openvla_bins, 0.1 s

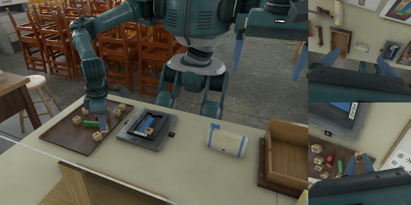R -177 77 722, 1 84 54, 18 53 -83, 23. L 244 -73 458, 2 84 54, -91 -21 36, 110. Base. Camera 538, -2 -84 -54

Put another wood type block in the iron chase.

145 125 132 128 105 112 30 128 128 128 128 128 128 255 128 128 128
